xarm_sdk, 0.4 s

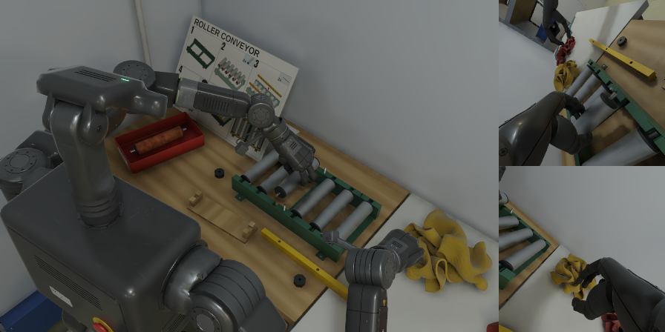R 393 -409 137, 26 -13 -96, 95 -15 28, 26, tips 15 26 124, 23 67 126, 6 67 126, -10 40 66, -21 39 59. L 537 -98 90, 27 -5 -96, 16 99 -1, 29, tips 16 -25 124, 24 -69 125, 6 -69 125, -10 -42 56, -22 -42 51. Base. Camera -247 -435 1026, 58 36 -73, 54 -84 1
right.set_servo_cartesian([393.0, -409.5, 137.1, 163.9, 4.7, 79.8])
right.set_gripper_position(228)
right.move_thumb(14.7, 26.4, 124.2)
right.move_index(23.4, 67.3, 125.5)
right.move_middle(6.1, 67.0, 125.5)
right.move_ring(-10.1, 40.1, 65.9)
right.move_little(-21.4, 39.1, 59.4)
left.set_servo_cartesian([536.6, -98.5, 89.6, -179.7, 15.9, 171.0])
left.set_gripper_position(255)
left.move_thumb(15.7, -25.5, 124.2)
left.move_index(24.1, -69.2, 125.2)
left.move_middle(6.1, -69.4, 125.1)
left.move_ring(-9.7, -42.2, 56.1)
left.move_little(-22.0, -41.5, 50.9)
base.move(0.0, 0.0, 0.0)

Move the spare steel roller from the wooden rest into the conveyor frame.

right.set_servo_cartesian([392.9, -409.0, 137.4, 163.8, 4.7, 79.9])
right.set_gripper_position(231)
right.move_thumb(14.8, 25.8, 124.2)
right.move_index(23.4, 67.1, 125.8)
right.move_middle(6.1, 67.1, 125.5)
right.move_ring(-10.1, 40.1, 66.0)
right.move_little(-21.0, 39.2, 59.4)
left.set_servo_cartesian([537.8, -98.0, 83.4, -179.7, 16.0, 170.6])
left.set_gripper_position(123)
left.move_thumb(18.3, -57.8, 112.0)
left.move_index(21.9, -52.2, 120.3)
left.move_middle(5.1, -51.6, 118.4)
left.move_ring(-9.8, -42.1, 55.9)
left.move_little(-21.6, -41.5, 50.8)
